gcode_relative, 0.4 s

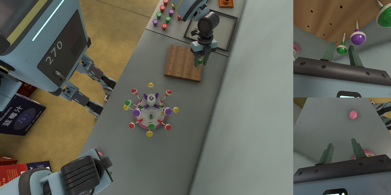R 409 -344 1008, -1 0 -100, -82 57 0, 50. L 626 270 885, 22 -34 -92, 83 56 0, 38. Base. Camera 532 -232 1609, -13 29 -95, 93 37 -1

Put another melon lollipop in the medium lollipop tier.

T2 G91 G1 X0.7 Y0.0 Z0.1 A0.0 B0.0 C0.0 S20.4
